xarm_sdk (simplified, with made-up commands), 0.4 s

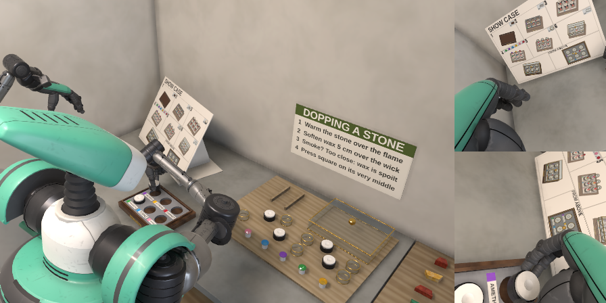R 477 241 72, -1 0 -100, 75 66 -1, 33, tips 14 22 124, 24 70 126, 6 71 126, -10 43 56, -22 42 51. L 332 462 325, 0 0 -100, -100 0 0, 96, tips 15 12 123, 21 -106 124, 4 -106 125, -13 -107 122, -28 -104 102. Base. Camera -309 -637 932, 69 49 -53, 59 -81 1
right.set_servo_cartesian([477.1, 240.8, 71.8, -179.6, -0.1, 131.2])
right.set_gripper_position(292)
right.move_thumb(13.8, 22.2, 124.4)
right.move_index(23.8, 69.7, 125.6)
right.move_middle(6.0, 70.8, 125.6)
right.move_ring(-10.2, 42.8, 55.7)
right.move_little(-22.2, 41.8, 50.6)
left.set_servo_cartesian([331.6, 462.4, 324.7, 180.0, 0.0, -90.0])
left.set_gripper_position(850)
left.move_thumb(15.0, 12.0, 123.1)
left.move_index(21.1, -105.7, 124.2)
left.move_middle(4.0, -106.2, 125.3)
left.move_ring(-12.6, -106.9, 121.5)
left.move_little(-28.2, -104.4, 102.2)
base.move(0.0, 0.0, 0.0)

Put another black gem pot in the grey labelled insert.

right.set_servo_cartesian([477.9, 241.7, 63.0, -179.7, -0.2, 131.3])
right.set_gripper_position(160)
right.move_thumb(14.9, 37.2, 121.5)
right.move_index(22.7, 62.2, 123.5)
right.move_middle(6.0, 62.9, 123.3)
right.move_ring(-10.5, 42.2, 56.4)
right.move_little(-21.5, 41.8, 51.4)
left.set_servo_cartesian([331.4, 462.6, 324.7, 180.0, -0.1, -90.0])
